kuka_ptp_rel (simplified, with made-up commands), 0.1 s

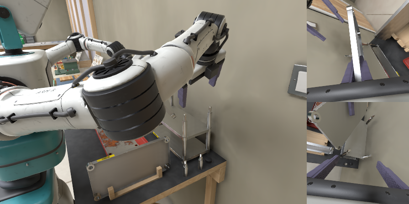R joints 107 50 -91 82 114 -72 -65, 589 -203 360, 31 48 -82, 93 2 36, 128. L joints 110 41 -104 112 84 -36 -42, 531 -2 328, 46 -62 -63, -65 25 -72, 14. Torso joints 384. Base. Camera 192 -678 582, 39 84 -38, 89 -44 -5

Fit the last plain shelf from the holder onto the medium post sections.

R: PTP_REL {A1 -0.01, A2 -0.06, A3 -0.01, A4 -0.05, A5 0.00, A6 0.00, A7 0.00}
L: PTP_REL {A1 -1.55, A2 0.12, A3 0.31, A4 1.23, A5 -10.31, A6 -0.09, A7 8.08}
L: GRIP(0.0)
